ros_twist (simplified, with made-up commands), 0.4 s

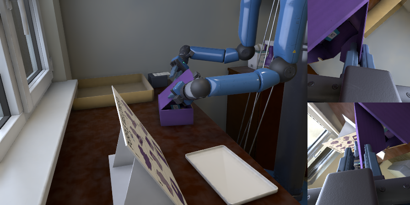R 468 -140 157, 39 81 -44, -63 -11 -77, 23. L 498 63 121, 39 -82 -41, 64 -7 76, 9. Base. Camera 596 1161 503, -1 -94 -34, -100 3 -5

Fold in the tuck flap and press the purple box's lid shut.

right_twist: {linear: {x: -0.043, y: 0.056, z: 0.181}, angular: {x: -1.07, y: -0.25, z: 0.75}}
right_gripper: {position: 0.023}
left_twist: {linear: {x: 0.000, y: 0.000, z: 0.000}, angular: {x: 0.00, y: 0.00, z: 0.00}}
left_gripper: {position: 0.000}
cmd_vel: {linear: {x: 0.000, y: 0.000}, angular: {z: 0.000}}
